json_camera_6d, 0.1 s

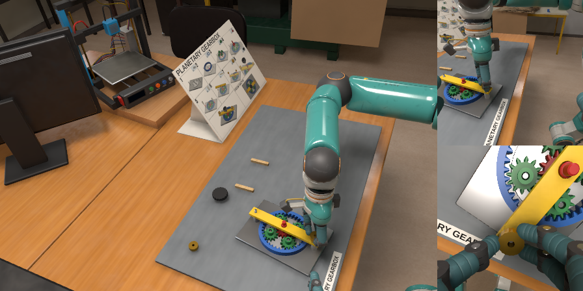R 232 215 887, 12 75 65, -7 -64 76, 15, tips 0 -17 145, 12 14 146, -12 15 147. L 235 247 621, 26 -44 86, 97 11 -23, 126, tips 0 75 145, 12 -74 147, -12 -74 147. Base. Camera 1575, -12 -75 -65
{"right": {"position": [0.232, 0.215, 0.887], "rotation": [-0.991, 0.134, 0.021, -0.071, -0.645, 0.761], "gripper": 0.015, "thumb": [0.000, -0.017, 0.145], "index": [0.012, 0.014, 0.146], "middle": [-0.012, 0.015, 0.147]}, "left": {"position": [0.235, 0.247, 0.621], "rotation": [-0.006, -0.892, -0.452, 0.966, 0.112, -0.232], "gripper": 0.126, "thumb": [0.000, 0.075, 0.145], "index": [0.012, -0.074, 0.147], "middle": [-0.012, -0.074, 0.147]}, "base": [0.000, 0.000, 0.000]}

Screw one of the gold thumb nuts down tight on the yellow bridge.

{"right": {"position": [0.232, 0.214, 0.886], "rotation": [-0.993, 0.107, 0.053, -0.030, -0.651, 0.759], "gripper": 0.000, "thumb": [0.000, -0.003, 0.139], "index": [0.012, 0.004, 0.142], "middle": [-0.012, 0.004, 0.142]}, "left": {"position": [0.235, 0.247, 0.621], "rotation": [-0.006, -0.892, -0.452, 0.966, 0.112, -0.232], "gripper": 0.126, "thumb": [0.000, 0.075, 0.145], "index": [0.012, -0.074, 0.147], "middle": [-0.012, -0.074, 0.147]}, "base": [0.000, 0.000, 0.000]}
